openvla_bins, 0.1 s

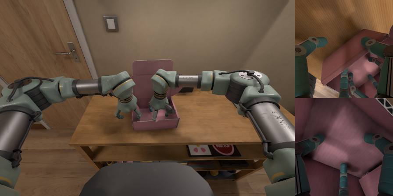R 57 99 648, -2 74 68, -99 9 -12, 88, tips 0 -52 147, 45 26 147, -45 26 147. L -91 77 603, -1 53 85, 1 -85 53, 77, tips 0 46 147, 39 -23 147, -41 -23 147. Base. Head -1 42. Camera 526, 0 -74 -67

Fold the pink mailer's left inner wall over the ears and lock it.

128 128 128 128 128 128 173 128 128 128 128 128 128 128 128 128 127 128 128 126 132 134 132 128 128 128 128 128 128 128 128 128 128 128 128 128 128
